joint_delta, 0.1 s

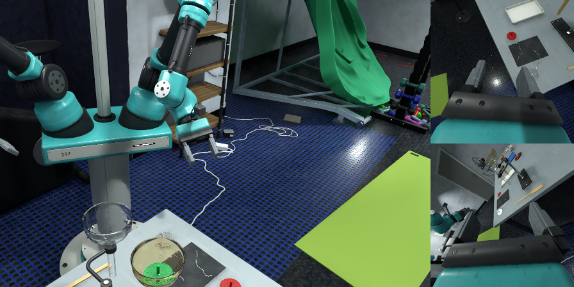R joints 34 24 127 103 61 53, 496 -318 223, 81 56 -14, 36 -68 -64, 94. L joints -15 27 126 49 -41 120, 580 200 225, 83 12 -54, 0 -98 -21, 60. Camera 1387 -134 783, -78 36 -51, 37 93 8

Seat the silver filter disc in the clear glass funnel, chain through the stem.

R500500500499500501500 L476548455574538436493
